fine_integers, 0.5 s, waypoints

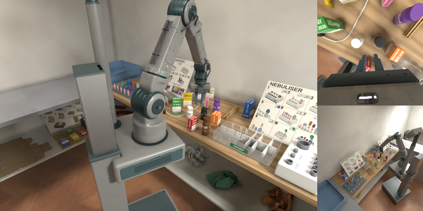R 453 175 936, 0 -1 -100, 85 -53 1, 22. Base. Camera -185 -644 1450, 37 81 -46, 91 -42 -2
45278,17503,93617,27425,15181,-4,2205,0,0,0

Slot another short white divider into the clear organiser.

41227,36834,93304,24012,20191,155,2205,0,0,0
